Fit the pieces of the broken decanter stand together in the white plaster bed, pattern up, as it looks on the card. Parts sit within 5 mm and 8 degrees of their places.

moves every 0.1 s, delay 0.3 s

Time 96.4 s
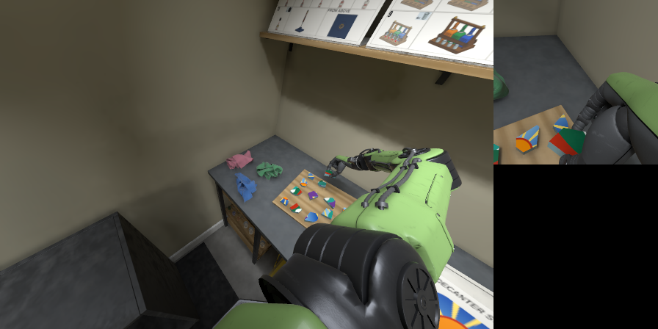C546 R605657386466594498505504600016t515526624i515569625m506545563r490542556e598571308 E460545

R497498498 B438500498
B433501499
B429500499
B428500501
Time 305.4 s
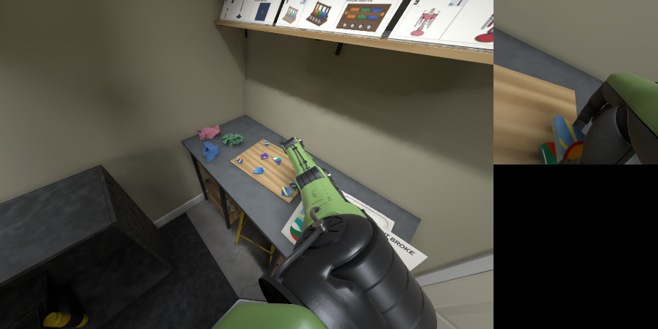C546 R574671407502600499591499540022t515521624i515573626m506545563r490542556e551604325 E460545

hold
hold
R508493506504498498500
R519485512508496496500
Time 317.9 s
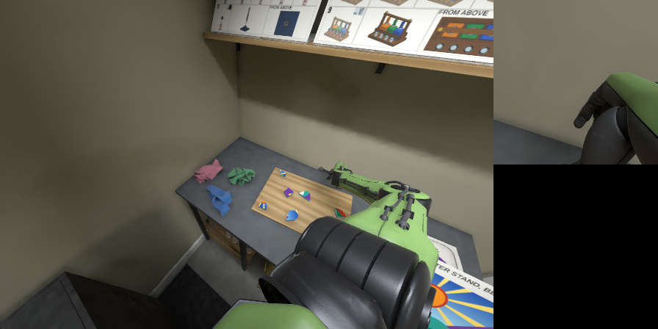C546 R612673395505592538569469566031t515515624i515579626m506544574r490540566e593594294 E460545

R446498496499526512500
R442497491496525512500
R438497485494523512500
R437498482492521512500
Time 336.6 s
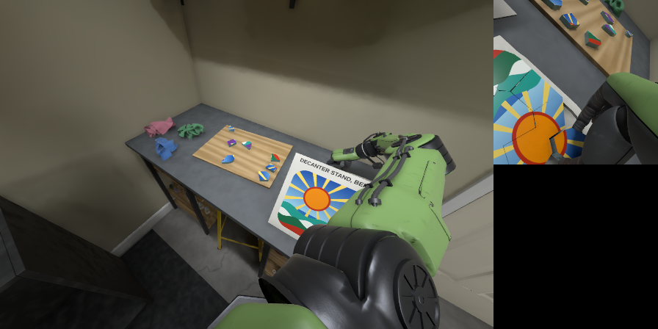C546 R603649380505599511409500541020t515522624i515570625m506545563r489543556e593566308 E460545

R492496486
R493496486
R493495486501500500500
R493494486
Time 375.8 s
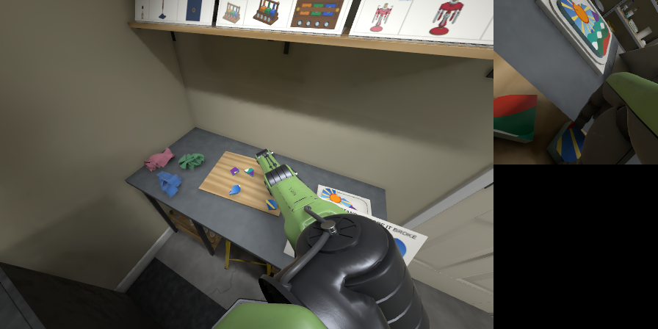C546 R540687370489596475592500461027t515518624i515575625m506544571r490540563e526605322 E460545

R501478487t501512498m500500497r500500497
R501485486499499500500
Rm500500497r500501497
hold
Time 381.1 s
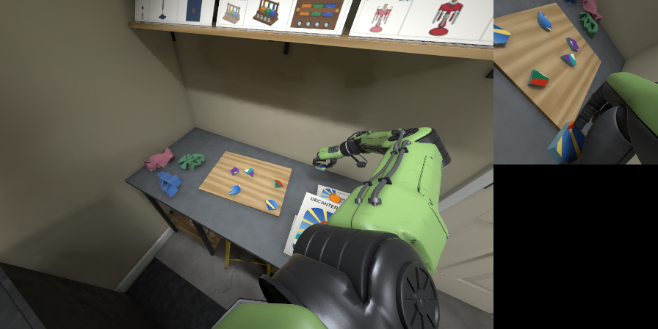C546 R590650388507597524404500527027t515518624i515575625m506545563r490542556e591563310 E460545

B500500556
R491490486500500499500 B500500567
B500500572
R493490484 B500500572
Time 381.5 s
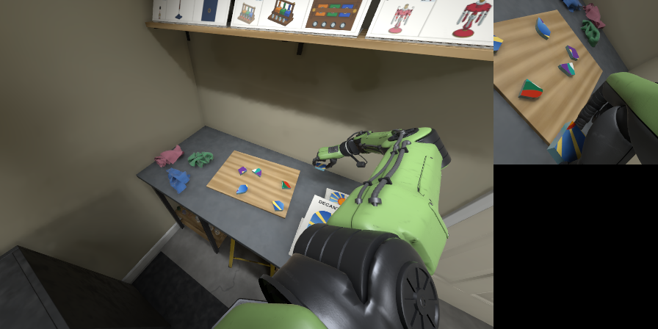C546 R590650388506597524404499527027t515518624i515575625m506545563r490542556e592564309 E460545

B500500566
B500500556
R496491483 B500500542
B500500526
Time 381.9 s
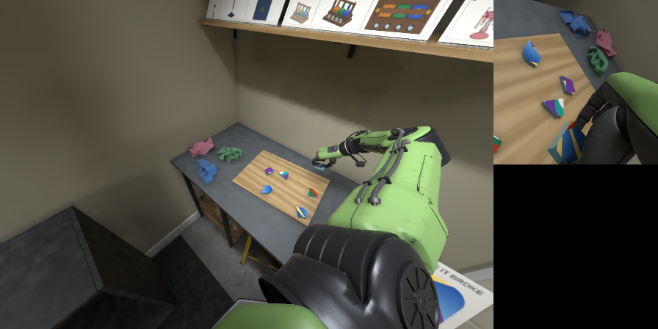C546 R590650388507597524404500527027t515518624i515575625m506545563r490542556e593563309 E460545

R497492484 B498500512
R498495491 B488500502
B473500498
B457500499
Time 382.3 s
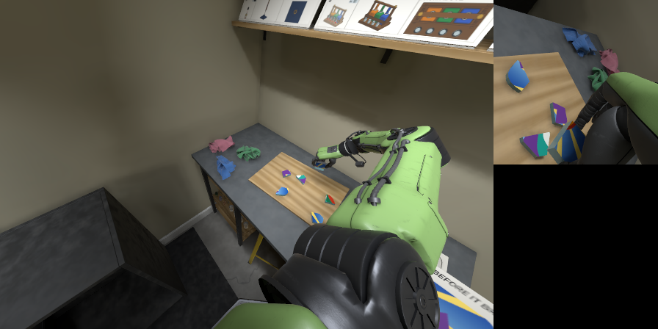C546 R589648390507597524404500527027t515518624i515575625m506545563r490542556e591563315 E460545

B446500499
B441500499
B443500499
B451501499
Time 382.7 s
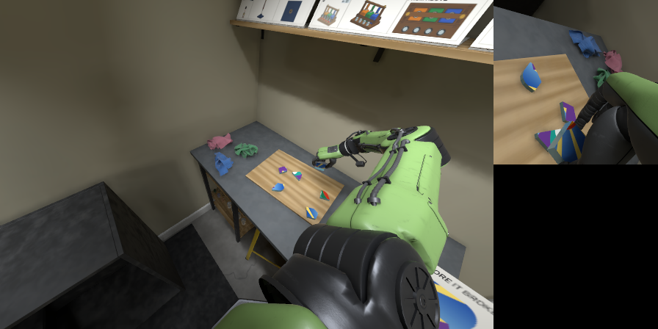C546 R590649389507597523404501528027t515518624i515575625m506545563r490542556e590563316 E460545

B464501499
B480501500
B494501496
B501501483
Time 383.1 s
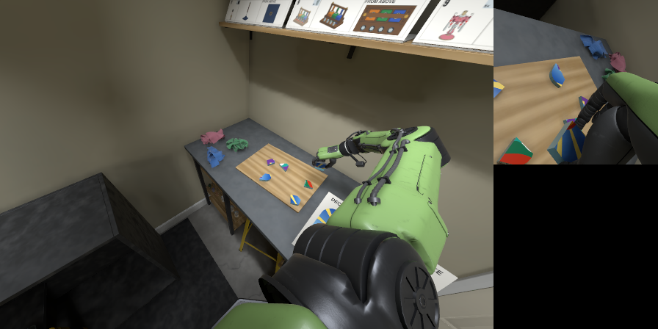C545 R590648390507597524404500527027t515518624i515575625m506545563r490542556e589563319 E460545

B501501465
R500499495 B500501448
R504495486501501501500 B500501436
B500501429
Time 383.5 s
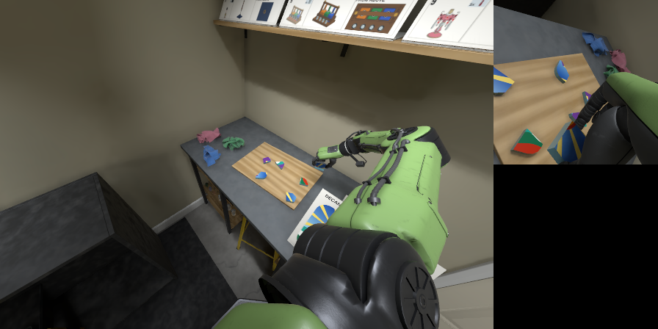C546 R590648389507597524404501527027t515518624i515575625m506545563r490542556e591563315 E460545

B500501428
B500501431
B500501439
B501500450
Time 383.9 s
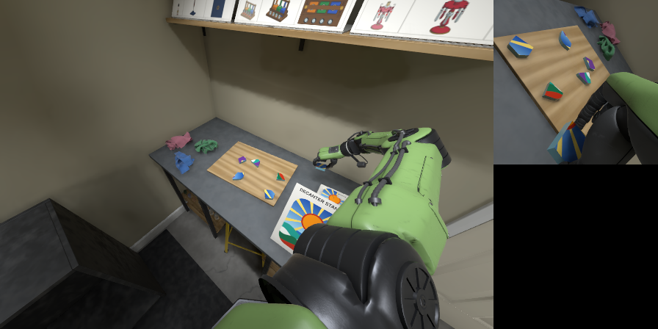C546 R590651387506597524404499528027t515518624i515575625m506545563r490542556e586564312 E460545

B501500465
R495492485 B500500483
hold
R489488484
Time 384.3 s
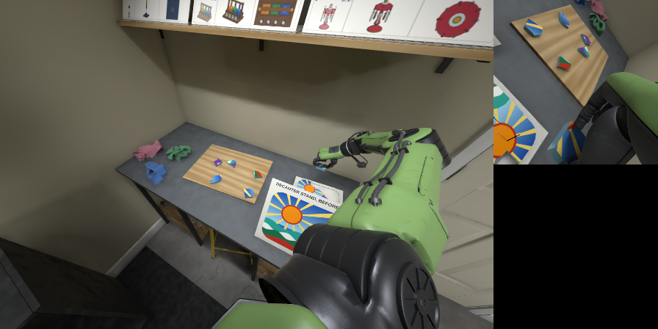C546 R591650388507597524404500528027t515518624i515575625m506545563r490542556e590564311 E460545

hold
R494491485500500499500
hold
hold
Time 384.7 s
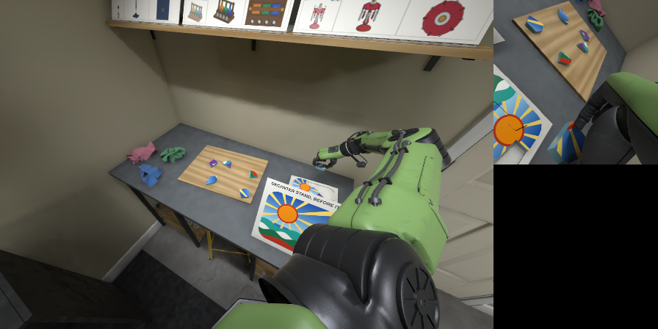C546 R591650388507597524404500528027t515518624i515575625m506545563r490542556e592564311 E460545

hold
hold
R494493484
R495500484e499508501
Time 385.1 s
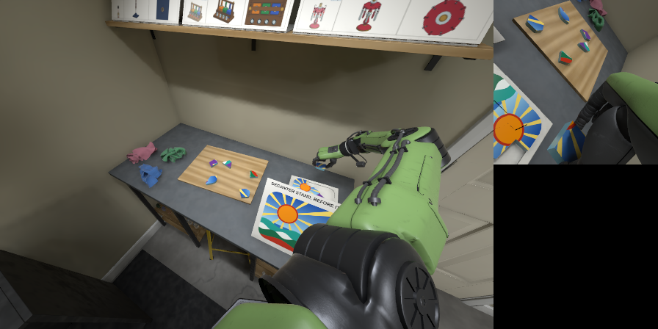C546 R590650388507597524404500528027t515518624i515575625m506545563r490542556e590563310 E460545

R495507484e499516501
R494513484e500520500
R494519485e500523500
R494518485e500524500
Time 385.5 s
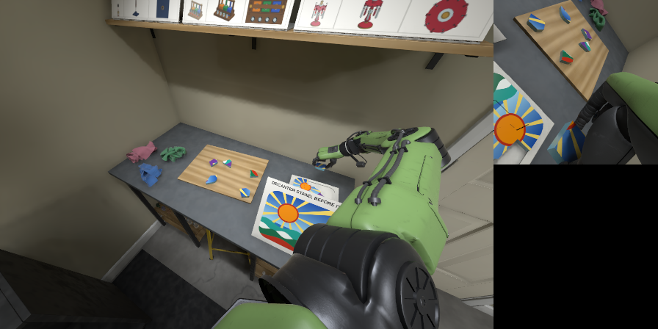C546 R590650388507597524404500528027t515518624i515575625m506545563r490542556e591562311 E460545

R495516485e500523500
R496515486e499523501
R495515486e500523501
R495516486e500523500
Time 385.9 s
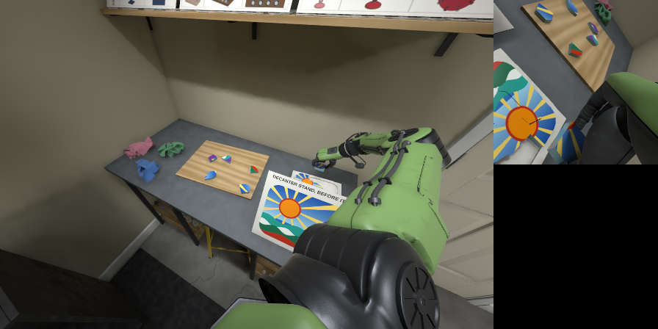C546 R590651388508597524404501528027t515518624i515575625m506545563r490542556e591562310 E460545

R495515486e500523501
R495515486e499523501
R495512486e499522501
R495507486e498519502
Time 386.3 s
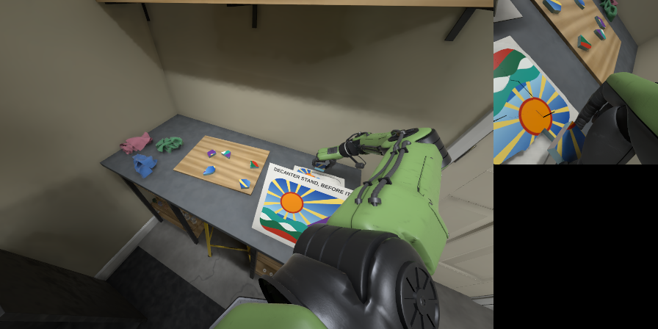C546 R590651388508597524404501528027t515518624i515575625m506545563r490542556e591562311 E460545

R495499486
hold
hold
hold
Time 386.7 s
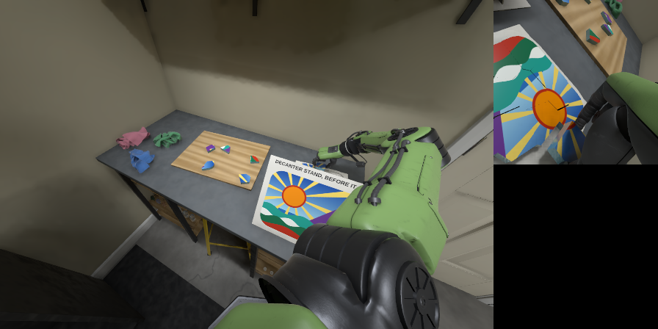C546 R590650388507597524404500528027t515518624i515575625m506545563r490542556e591562311 E460545

hold
R494496485501501499500
R493499485
R493499484502501499500
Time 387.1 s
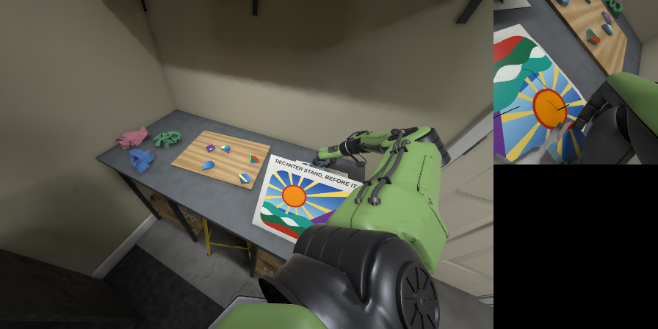C546 R590650388507597524404500528027t515518624i515575625m506545563r490542556e591563311 E460545

R494497485
R494494485
R493493485
R492492485500500500500
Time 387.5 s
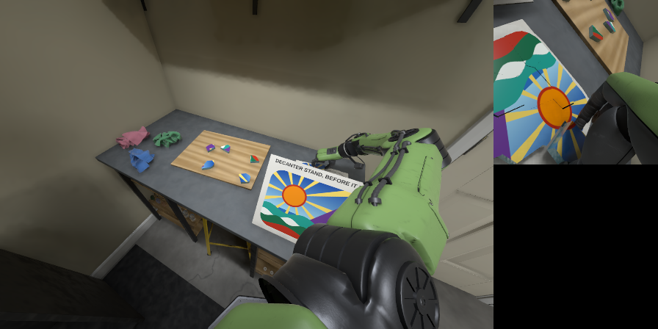C546 R590652388508596525404501529027t515518624i515575625m506545563r490542556e591564311 E460545

R492492485
hold
hold
hold
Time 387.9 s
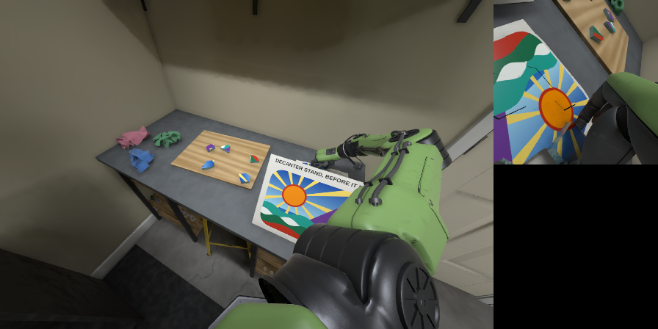C546 R589652388508597525404500529027t515518624i514574625m506545563r490542556e591564311 E460545

R495491486
hold
hold
hold
Rt501507499i501493499
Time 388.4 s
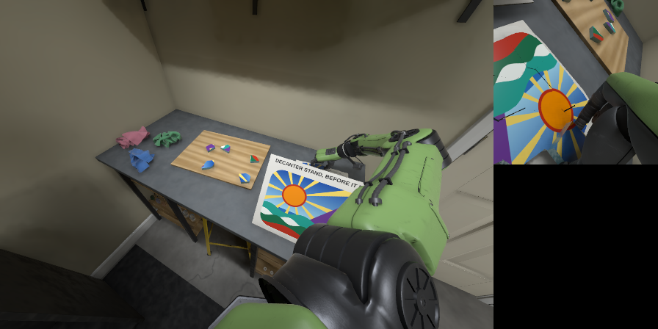C546 R589652388508597525404500529027t515518624i515574625m506545563r490542556e591564311 E460545

Rt500501500i500499500
Rt500499500i500501500
Rt500498500i500503500
Rt500497500i500504500
Rt500496500i500504500
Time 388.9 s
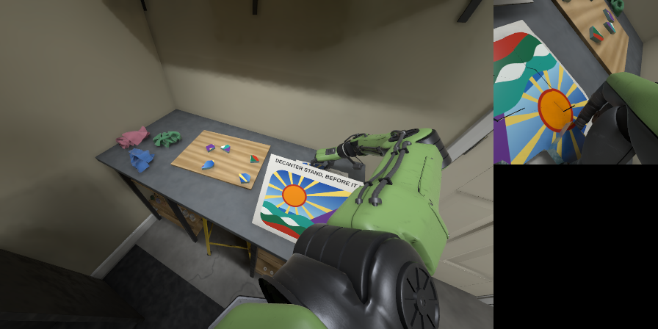C546 R589652388508597525404500529028t515516624i515575625m506545563r490542556e591564311 E460545

Rt500497500i500504500
Ri500504500
hold
hold
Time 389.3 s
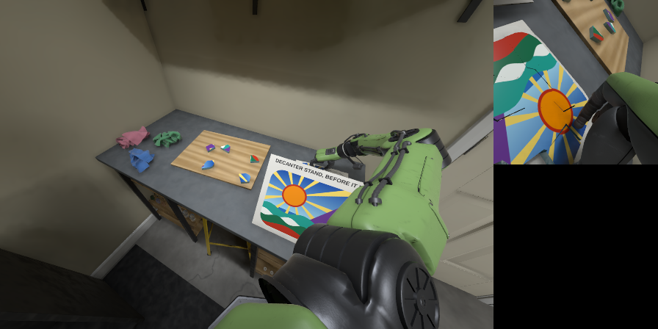C546 R589652388508597525404500529034t514513624i515578625m506545563r490542556e591564311 E460545

R495490485500500500500
R495488485499500501500
R495484485497500501500m500499502r500499502
R495479486496500501500i500499500m500499506r500499505
R495478486496499501500r500498507
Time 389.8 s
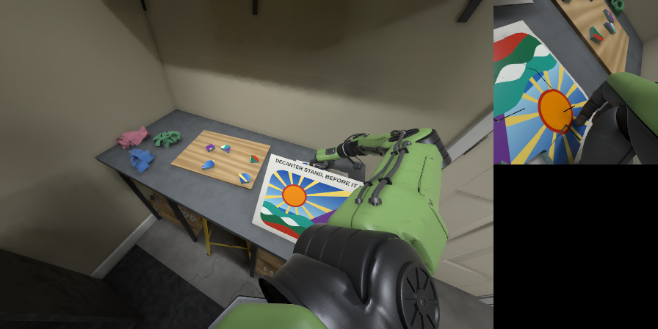C546 R588652388507597524404500528036t514512624i515582625m506545563r490542556e591564311 E460545

Rm500500506
Rm500500506r500499505
Rr500500503
R495491485
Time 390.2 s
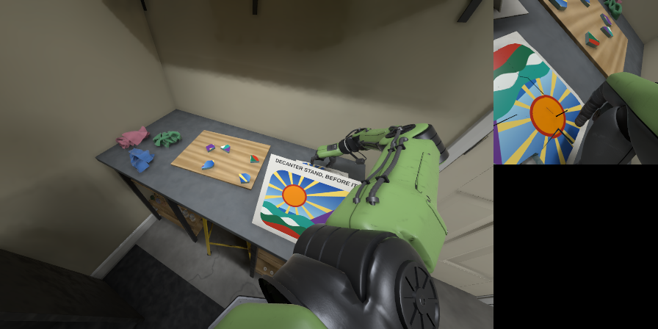C546 R589648388506598519404500528035t515512624i515581625m506544568r490540562e590562312 E460545

R494491485r500500501
R491489484499500501500t500496500i500505500m500500501
R483484482494500503500
R475478480489500505500
R468472478485500506500
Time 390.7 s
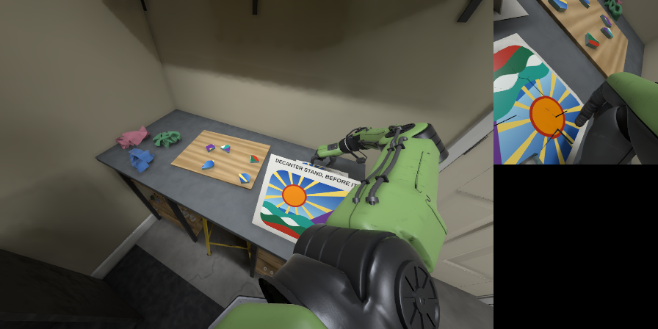C546 R589648388505598519404500527035t515512624i515581625m506544574r490540565e590562313 E460545

R467471476484500506500
R471474476486500505500
R479479478490501503500
R487485480495501502500
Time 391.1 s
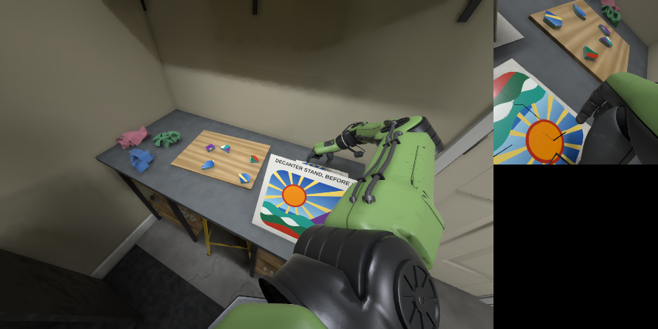C546 R581643385499600505404498527041t514508624i515586625m506544574r490540566e586559315 E460545

hold
R495493483500500500500
hold
hold
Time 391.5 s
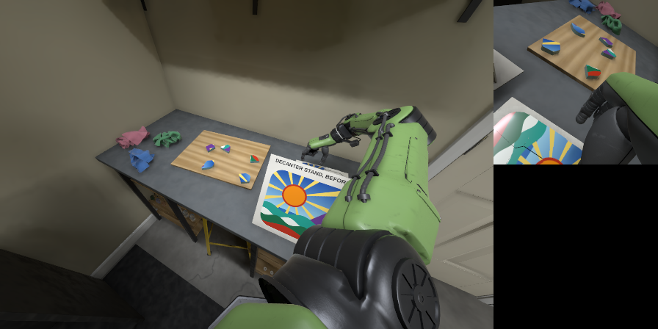C546 R574637382495599490404498528041t514508624i515586625m506544574r490540566e583556318 E460545

B500500502
B500500513
B500500530
R493492485 B500500547
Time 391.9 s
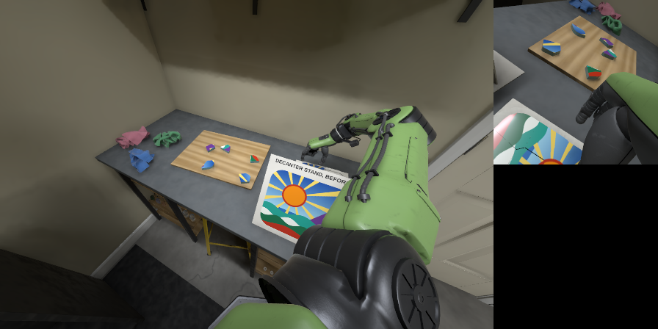C546 R574637382494599489404498528041t514508624i515586625m506544574r490540566e583556318 E460545

R492492485 B500500560
B500500569
R494492484 B500500573
B500500571
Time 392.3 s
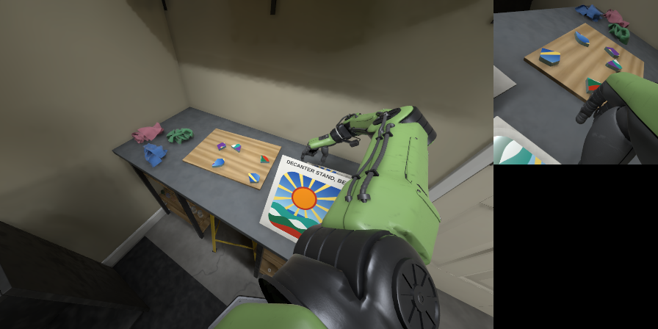C546 R573637382494599489404497528041t514508624i515586625m506544574r490540566e585556317 E460545

B500500564
B500500553
B500500538
R498492483 B500500521
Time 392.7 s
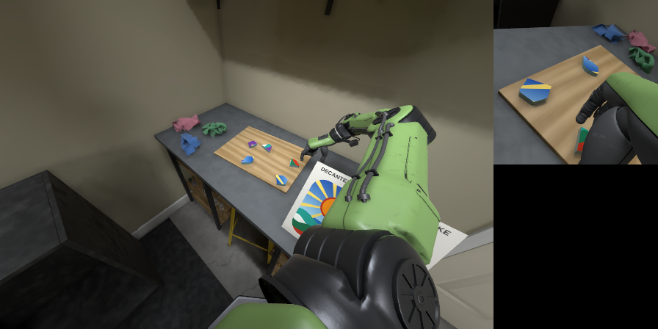C546 R573637382494599489404498528041t514508624i515586625m506544574r490540566e586555317 E460545

hold
R499498492
hold
hold
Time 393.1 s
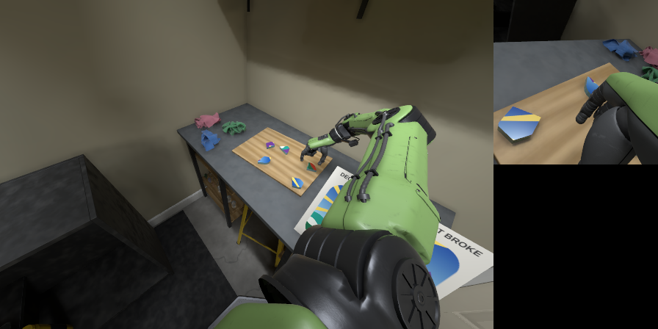C546 R573635384495599490404498528041t514508624i515586625m506544574r490540566e584556323 E460545

hold
hold
hold
hold
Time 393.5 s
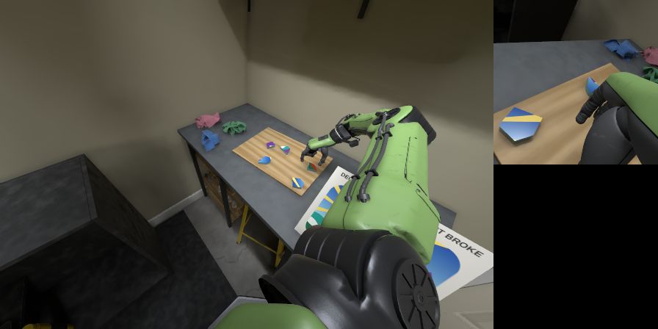C546 R573636383494599489404498528041t514508624i515586625m506544574r490540566e583556322 E460545

hold
hold
hold
R498504496e500506500
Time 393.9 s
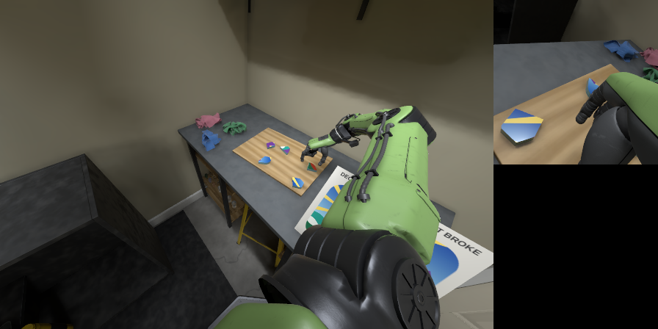C546 R574636383494599489404498528041t514508624i515586625m506544574r490540566e584556323 E460545

R498513497e500515500
R499522497e500522500
R500524498e500524500
R499520497e500522500
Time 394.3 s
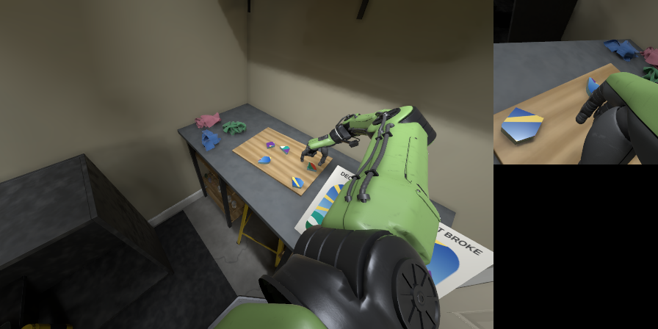C546 R574636383495599489404498528041t514508624i515586625m506544574r490540566e584555323 E460545

R499512497e500515500
hold
hold
hold
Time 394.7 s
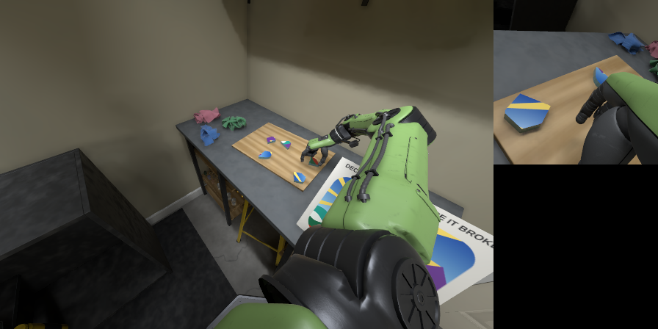C546 R574636383494599489404498528041t514508624i515586625m506544574r490540566e584555323 E460545

hold
hold
R489495494496500502500
R478492489491500504500
R473499480487501505500
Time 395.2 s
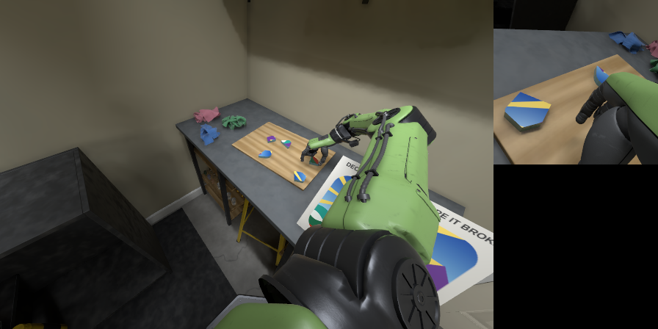C546 R574635383495599489404498528041t514508624i515586625m506544574r490540566e584556323 E460545

R474510470484502505500
R481515469485503504500
R487512475489503503500
R492507485
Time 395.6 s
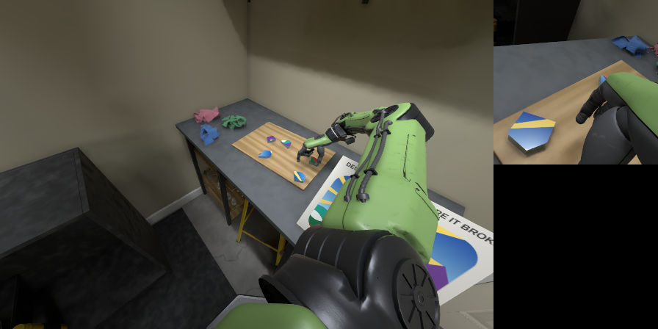C546 R567634379490597479404497529041t514508624i515586625m506544574r490540566e582555324 E460545

R496502493
R499499497500500500500
hold
R499500497
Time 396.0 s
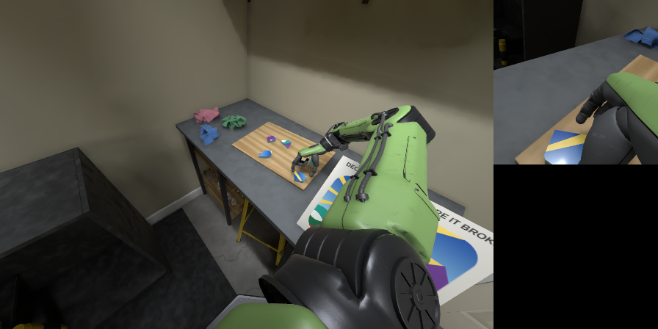C546 R561639370486592464406498533041t514508624i515586625m506544574r490540566e583556323 E460545

R498505498501501498500
R497511498502502497500
R498512498502502497500
R499509497503501498500
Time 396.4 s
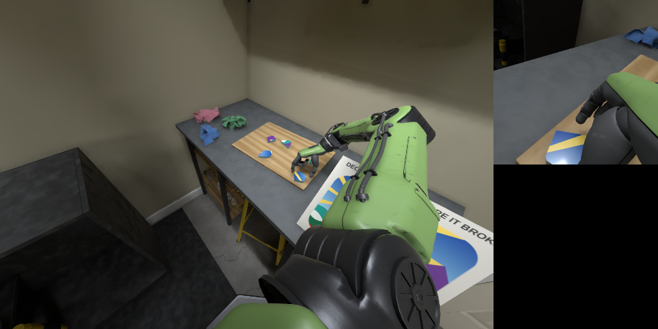C546 R561640369486592464406498533041t514508624i515586625m506544574r490540566e583556323 E460545

R499506498
R499504498
hold
hold
